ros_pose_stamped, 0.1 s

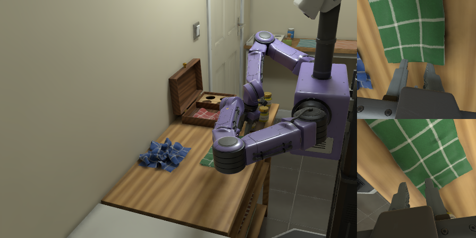R 343 -68 878, 21 -5 -98, 89 -40 21, 29. L 393 107 878, 21 -5 -98, -89 40 -21, 29. Base. Camera 77 1286 1642, 35 -82 -45, -93 -36 -7
right_pose: {position: {x: 0.3432, y: -0.0680, z: 0.8784}, orientation: {x: 0.834, y: 0.541, z: 0.073, w: 0.078}}
right_gripper: {position: 0.0290}
left_pose: {position: {x: 0.3930, y: 0.1074, z: 0.8778}, orientation: {x: -0.541, y: 0.834, z: -0.078, w: 0.073}}
left_gripper: {position: 0.0291}
base: {forward: 0.0000, left: 0.0000, turn_left: 0.000}

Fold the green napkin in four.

right_pose: {position: {x: 0.3435, y: -0.0427, z: 0.8778}, orientation: {x: 0.886, y: 0.457, z: 0.052, w: 0.056}}
right_gripper: {position: 0.0295}
left_pose: {position: {x: 0.4148, y: 0.1110, z: 0.8772}, orientation: {x: -0.456, y: 0.887, z: -0.055, w: 0.051}}
